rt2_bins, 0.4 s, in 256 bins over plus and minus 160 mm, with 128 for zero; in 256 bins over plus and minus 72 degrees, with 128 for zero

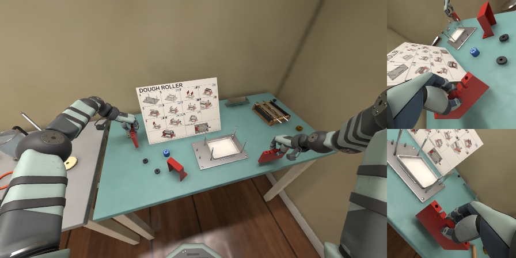R 502 -374 956, -1 -1 -100, 97 25 -1, 8, tips 13 28 104, 20 50 105, 4 49 105, -8 34 50. L 643 297 956, 0 0 -100, -33 94 0, 8, tips 13 -28 104, 19 -49 105, 7 -50 105, -8 -34 51. Base. Camera 139 -2 1480, 70 -1 -72, -2 -100 0

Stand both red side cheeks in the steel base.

0 128 128 152 128 128 128 255 128 128 128 128 128 128 128 128 128 128 128 127 127 128 152 128 128 128 255 128 128 128 128 128 128 128 128 128 128 128 127 128 128 128
